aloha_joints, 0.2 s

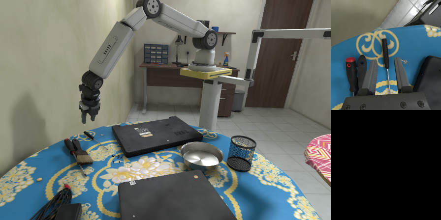R joints 14 67 78 -38 36 -74, 621 -199 82, 0 -37 -93, -100 -2 0, 28. Camera 924 524 401, -69 -64 -34, -69 72 4
[0.247, 1.163, 1.355, -0.660, 0.630, -1.299, 0.41]

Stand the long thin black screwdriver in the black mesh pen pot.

[0.254, 1.285, 1.253, -0.680, 0.610, -1.280, 0.41]
